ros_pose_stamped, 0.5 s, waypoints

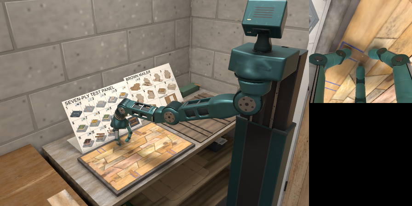R 232 -621 40, 0 3 -100, 4 100 3, 37, tips 0 -29 154, 22 13 153, -22 13 153. Base. Camera 976 387 867, -64 -63 -44, -69 72 -3
pose: {position: {x: 0.2319, y: -0.6212, z: 0.0401}, orientation: {x: 0.020, y: 1.000, z: 0.014, w: 0.000}}
gripper: {position: 0.0368}
thumb: {thumb_x: 0.0000, thumb_y: -0.0287, thumb_z: 0.1535}
index: {index_x: 0.0225, index_y: 0.0130, index_z: 0.1528}
middle: {middle_x: -0.0220, middle_y: 0.0127, middle_z: 0.1527}
base: {forward: 0.0000, left: 0.0000, turn_left: 0.000}

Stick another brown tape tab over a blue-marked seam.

pose: {position: {x: 0.2324, y: -0.6038, z: 0.0355}, orientation: {x: 0.019, y: 0.999, z: 0.048, w: 0.000}}
gripper: {position: 0.0356}
thumb: {thumb_x: 0.0000, thumb_y: -0.0275, thumb_z: 0.1539}
index: {index_x: 0.0221, index_y: 0.0129, index_z: 0.1529}
middle: {middle_x: -0.0224, middle_y: 0.0126, middle_z: 0.1528}
base: {forward: 0.0001, left: 0.0000, turn_left: 0.001}
